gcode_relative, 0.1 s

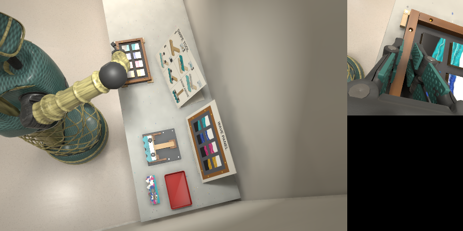R 530 221 51, 0 63 -78, 100 -1 -1, 17. Base. Camera 552 -790 1601, 14 30 -94, 97 -24 7

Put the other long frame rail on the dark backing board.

G91 G1 X-0.1 Y0.0 Z-0.5 A0.0 B0.0 C0.0 S9.2
